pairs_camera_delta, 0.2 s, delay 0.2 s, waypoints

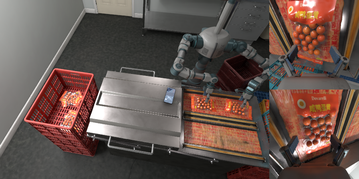R 649 85 1586, -8 82 57, -17 55 -82, 96. L 961 130 1560, -12 79 60, 35 -53 77, 96. Base. Camera 2268, 0 -57 -82

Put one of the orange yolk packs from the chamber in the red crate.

R: position x=-1 y=+16 z=+16 rotation rx=+0.4 ry=-0.1 rz=-0.7 | L: position x=-1 y=+15 z=+16 rotation rx=-0.2 ry=+0.0 rz=+0.0 | base forward=+0 left=+0 turn_left=+0.0
